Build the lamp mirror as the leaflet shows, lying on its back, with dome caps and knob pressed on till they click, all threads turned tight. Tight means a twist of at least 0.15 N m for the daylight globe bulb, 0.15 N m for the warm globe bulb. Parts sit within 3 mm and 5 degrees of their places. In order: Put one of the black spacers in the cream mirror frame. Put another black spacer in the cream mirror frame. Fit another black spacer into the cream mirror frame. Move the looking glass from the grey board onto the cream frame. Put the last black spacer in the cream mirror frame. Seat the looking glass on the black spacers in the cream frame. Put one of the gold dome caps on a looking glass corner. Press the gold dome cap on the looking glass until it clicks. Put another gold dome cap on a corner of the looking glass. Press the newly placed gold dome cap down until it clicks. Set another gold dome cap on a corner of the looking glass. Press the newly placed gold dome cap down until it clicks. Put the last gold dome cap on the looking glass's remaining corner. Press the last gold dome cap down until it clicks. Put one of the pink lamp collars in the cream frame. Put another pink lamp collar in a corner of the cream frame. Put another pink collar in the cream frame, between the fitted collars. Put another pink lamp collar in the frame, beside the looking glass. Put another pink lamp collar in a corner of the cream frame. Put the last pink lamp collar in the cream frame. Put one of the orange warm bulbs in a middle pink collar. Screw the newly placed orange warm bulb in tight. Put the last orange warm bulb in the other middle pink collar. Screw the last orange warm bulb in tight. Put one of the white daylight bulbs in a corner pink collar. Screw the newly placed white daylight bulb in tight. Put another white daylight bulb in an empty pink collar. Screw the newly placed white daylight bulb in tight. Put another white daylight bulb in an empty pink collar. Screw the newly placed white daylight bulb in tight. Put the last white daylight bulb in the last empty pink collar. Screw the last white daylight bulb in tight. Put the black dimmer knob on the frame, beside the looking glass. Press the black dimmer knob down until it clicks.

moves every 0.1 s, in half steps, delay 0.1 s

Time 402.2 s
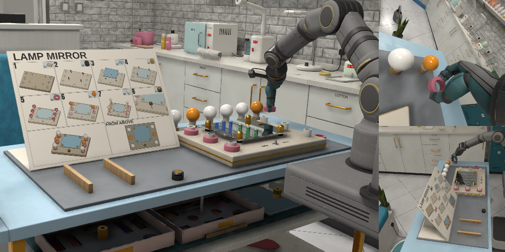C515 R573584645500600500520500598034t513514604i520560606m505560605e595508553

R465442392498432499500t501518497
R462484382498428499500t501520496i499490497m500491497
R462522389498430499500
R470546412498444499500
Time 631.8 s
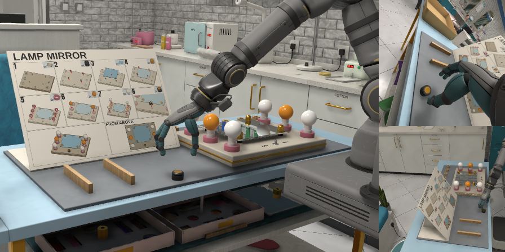C515 R497587506500600500400500500057t512505604i520573605m505574605e585491518

hold
hold
hold
R499522502t500501500i500499500m500499501
R500544500498498499500t500505500i500495500m500495501
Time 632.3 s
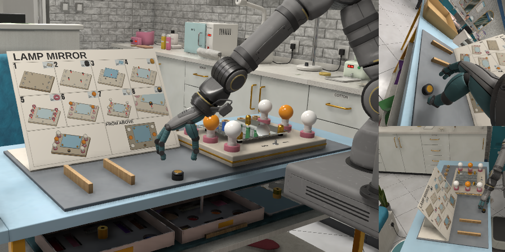C515 R497588507500600500400500500057t512505604i520573605m505574605e583491517

R500560500
R502556501t500505500i500495500m500495500
R501538502t500505500i500496500m500495500
Rt500502500i500499500m500498499
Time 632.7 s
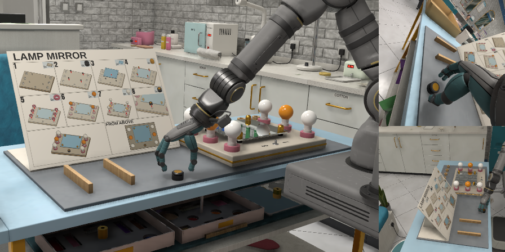C515 R497596506501600499400501499048t512509604i520569605m505569606e578494514

Rt501509499i500496500m500495499
Rt500501500i500499500m500499500
Rt500508499i500495499m500495499
Rt500498500i500501500m500501500
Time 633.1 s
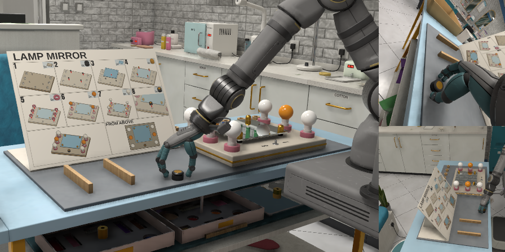C515 R497598507500600499400500499037t513515604i520565605m505565605e577494511

Rt500503500i500496500m500496500
R502500501t500503501i500496501m500496501
hold
Rt500504500i500495500m500495500
R501500502t500505500i500494500m500495500
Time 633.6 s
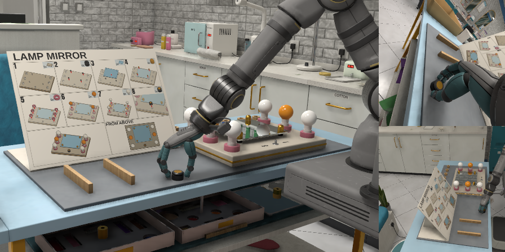C515 R497599506500600499400500499029t513519605i520561606m505560605e577494510

Rt500505500i500494500m500495500
Rt499500500i500494500m500495500
Rt500504499i500498499m500498499
Rt501511497i499496498m500497498
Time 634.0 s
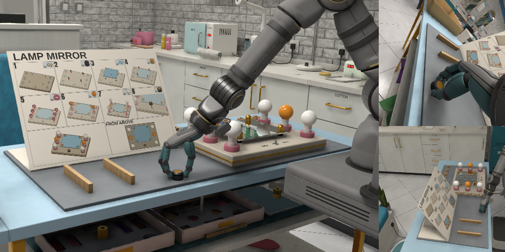C515 R497599506500600499400500499023t513520605i520556606m505556606e576494510

Rt502519494i499494497m500495497
hold
Ri499491498m500493498
R502496501t501511497i499493498m500494498
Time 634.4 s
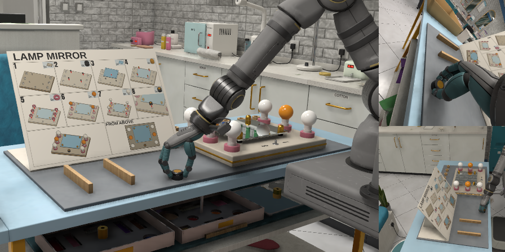C515 R497599507501600499400501499020t513523604i520556605m505556605e576494510

R502478501t501509498
R501452502i499493498
R504412507t501510498
R511380514
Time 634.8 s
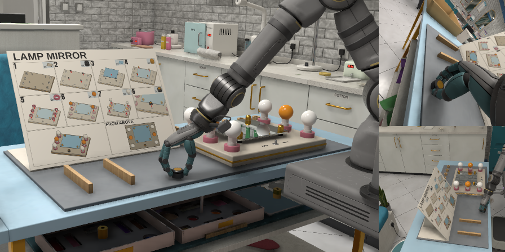C515 R497596506501600500400501499021t513522604i520556605m506556605e578494513

R525376522t501512497
R540388533500498500500t501514496i499493498e595466509
R552408543500496500500t502517495i499492498m499493498e593468488
R560432559t502516495e585476488
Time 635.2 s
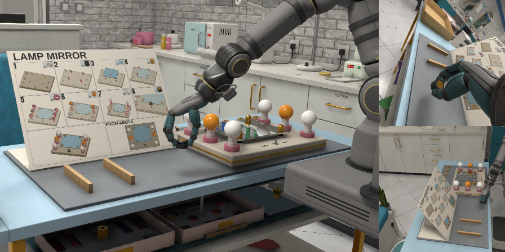C515 R500578509500600500400500500021t513522604i520555605m506555605e592489521

R563456575500496500500
R566472593499496498500i499491498
R570484617500494500500
R574488639500494500500
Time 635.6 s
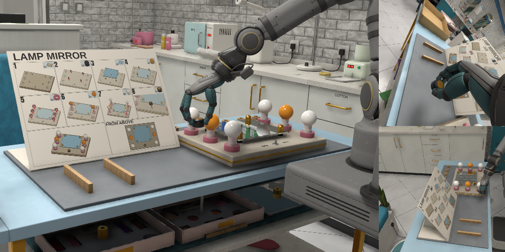C515 R509570519500600500400500498020t513523604i520556605m505555605e605486521

R584494652
R594496653500496500500
R610500643
R624502631501496498500e612548537
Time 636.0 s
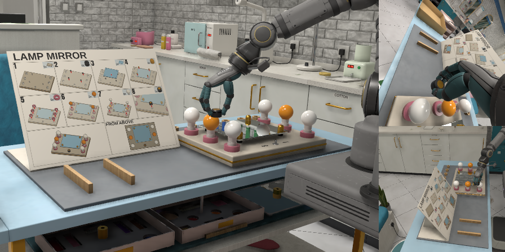C515 R522568542500600500400500495020t513523604i521556605m505555605e619490533

R639508610501496498500e617550514
R645516587501496498500
R636530555
R617542528499498498500
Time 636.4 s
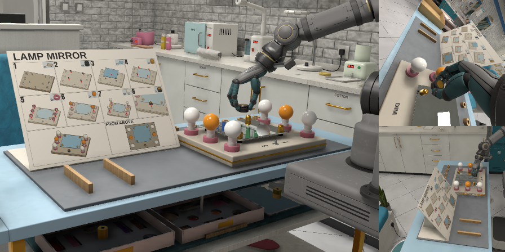C515 R542569560500600500400500492020t513523604i521556605m505555605e638499538

R594558499499498498500
R573570480499498498500
R550572473
R528566477t501510498i498493498m500495498
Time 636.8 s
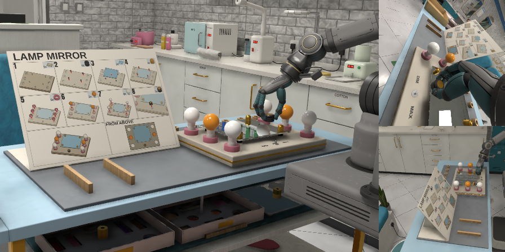C515 R559577563500600500400500491020t513523604i521556605m505555605e650505534

R512544487
R504524493
hold
R500502500
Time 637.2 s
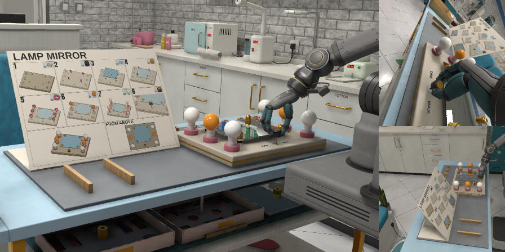C515 R563585559500600500400500491021t513522604i520556605m505555605e652506533

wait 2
R499500502
R499504502
R499508502
R500512500
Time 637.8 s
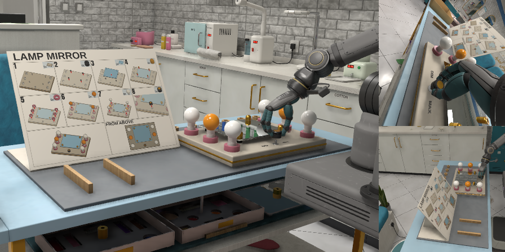C515 R563586559500600500400500491021t513522604i519556605m505555605e652506534

R500514500
R500514500
R500514500
R499516502
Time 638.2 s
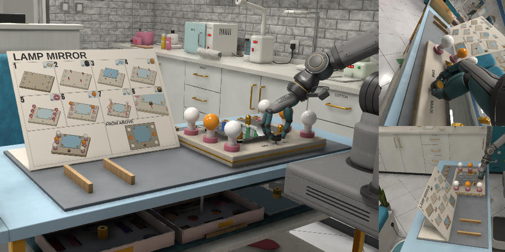C515 R563588559500600500400500491021t513522604i519556605m505555605e651506534

R499514502502500501500
hold
hold
hold
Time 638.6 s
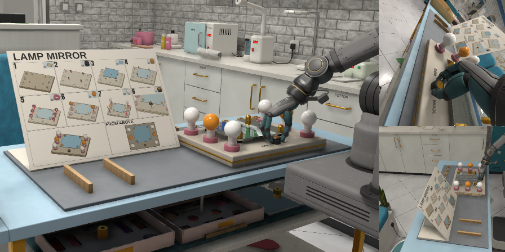C515 R563590559500600500400500491021t513522604i519555605m505555605e651506536

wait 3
R498502501
hold
hold
Rt500513496
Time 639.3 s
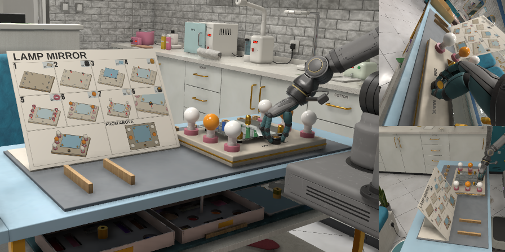C515 R562590559500600501400500491021t513522605i519555605m505555605e651506536

Rt500515496i499492498m501495498
Rt501517495m501494498
Rt501513496i499493498m500495498
R499500502t500505499i500498499m499498499
Rt500499500i500501500m499500500
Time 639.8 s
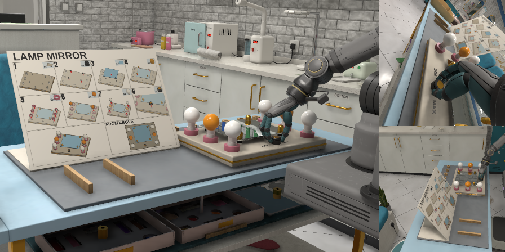C515 R562590559500600501400500491020t513522604i520555605m506555605e651506536

R499498502t500499500i500502500m500501500
R499496502t500498500i500502500m500502500
R500490500t500498500i500503500m500503500
R500484500t500495500i500505500m500506500
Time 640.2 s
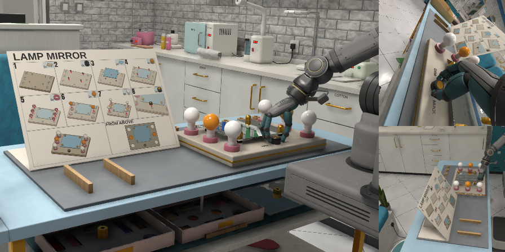C515 R562590559500600501400500491024t513520604i520557605m505556605e651506536

R500474500t500495500i500506500m500506500
R498468501499498502500i500504500
R482470499499500512500
R461480497497500524500
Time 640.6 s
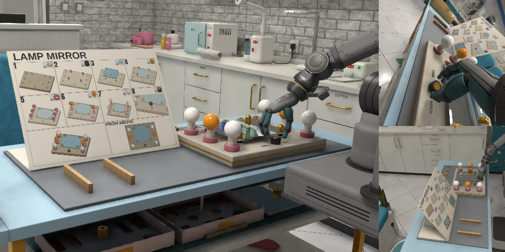C515 R562587559500600501400500491035t512515604i520563605m505562605e651506534

R461494497497500524500
R473506498
R489508501498500508500
hold
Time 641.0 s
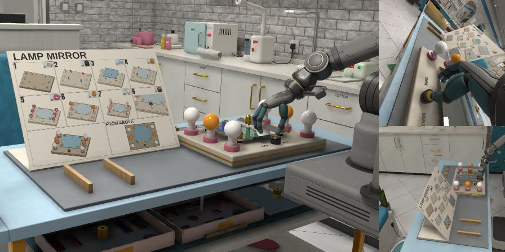C515 R557585559489599499401489491036t512515604i520563605m505563605e654510536

hold
hold
hold
R500504500
R500508500
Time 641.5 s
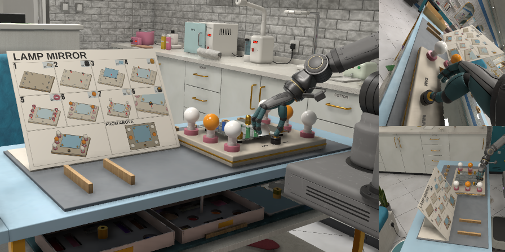C515 R557585559488599499401488491036t512515604i520563605m505563605e654511537

R500512500
R500514500
Rt501500500
hold
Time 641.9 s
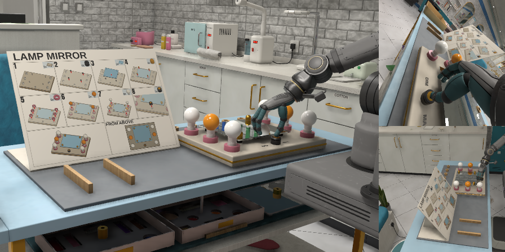C515 R557586559488599499401488491036t513515604i520563605m505563605e654510537

R498510501
Rt501500501
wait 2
R498490501t501494501i500506500m500506500
R498466501499502502500t501486500i500512500m500512500
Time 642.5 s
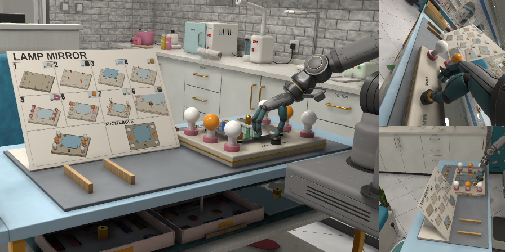C515 R557586559489599499401489491035t512515604i520563605m505563605e653510538

R498428506499510502500t501483500m500512500
R500396513500522500500t500490499i500507500
R501380525501542496500t500498500
R501376534500564492500
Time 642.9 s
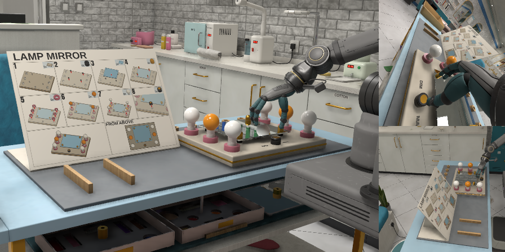C515 R557577560488599499401488495061t513501605i520574605m505575605e654508533

R504386530497584489500
R508400521495596488500
R512420510493596489500e446446380
R515436505493590489500e467474419
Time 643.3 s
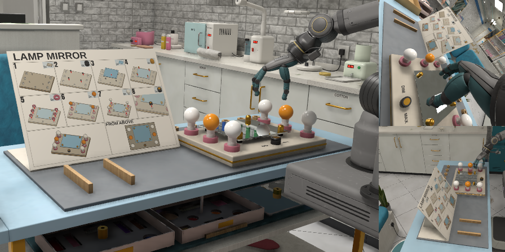C515 R558558564494600503406493534061t513502605i520575605m505576605e649495514

R513450506494574492500e491492468
R512462510495558494500e502502499
R506474508499536498500e504502507
hold
